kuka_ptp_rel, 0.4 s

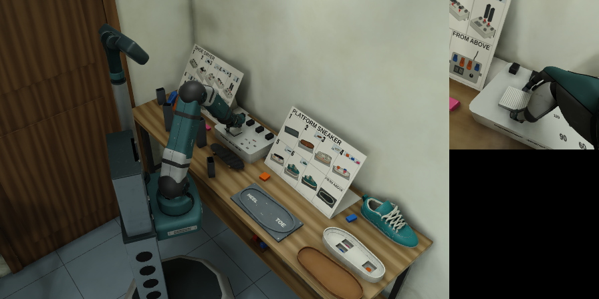R joints -47 26 116 -6 36, 427 442 75, -13 38 -92, 95 33 0, 32, tips 15 14 124, 15 77 126, 6 45 63. Torso joints 529. Base. Camera -46 -1139 1370, 20 73 -66, 96 -28 -2

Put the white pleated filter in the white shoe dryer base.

GRIP(54.1)
SET_thumb({thumb_x 0.0, thumb_y -16.1, thumb_z 0.1})
SET_index({index_x 0.0, index_y 15.3, index_z 0.2})
SET_middle({middle_x 0.0, middle_y -2.0, middle_z 7.1})
